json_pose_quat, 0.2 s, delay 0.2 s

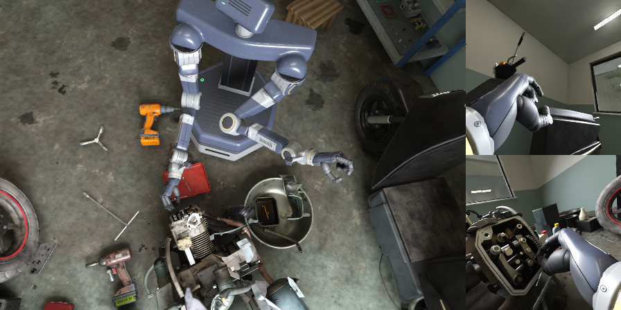R 640 -97 289, 70 58 -43, 72 -59 37, 0, tips 16 43 122, 23 52 124, 6 50 123, -10 43 56, -22 42 51. L 453 484 677, 66 75 4, 41 -32 -86, 12, tips 18 -28 106, 17 -66 108, 6 -43 74, -10 -40 66, -22 -39 60. Base. Camera 881 63 1641, -38 1 -92, -24 96 11
{"right": {"position": [0.640, -0.097, 0.289], "rotation": [0.073, -0.718, -0.444, -0.530], "gripper": 0.000, "thumb": [0.016, 0.043, 0.122], "index": [0.023, 0.052, 0.124], "middle": [0.006, 0.050, 0.123], "ring": [-0.010, 0.043, 0.056], "little": [-0.022, 0.042, 0.051]}, "left": {"position": [0.453, 0.484, 0.677], "rotation": [0.582, -0.691, 0.063, -0.424], "gripper": 0.012, "thumb": [0.018, -0.028, 0.106], "index": [0.017, -0.066, 0.108], "middle": [0.006, -0.043, 0.074], "ring": [-0.010, -0.040, 0.066], "little": [-0.022, -0.039, 0.060]}, "base": [0.000, 0.000, 0.000]}

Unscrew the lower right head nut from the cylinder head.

{"right": {"position": [0.642, -0.094, 0.289], "rotation": [-0.144, -0.480, -0.696, -0.514], "thumb": [0.017, 0.054, 0.118], "index": [0.022, 0.048, 0.122], "middle": [0.006, 0.048, 0.122], "little": [-0.021, 0.042, 0.052]}, "left": {"gripper": 0.013, "thumb": [0.018, -0.027, 0.106], "index": [0.017, -0.067, 0.108], "middle": [0.006, -0.044, 0.073]}, "base": [0.000, 0.000, 0.001]}
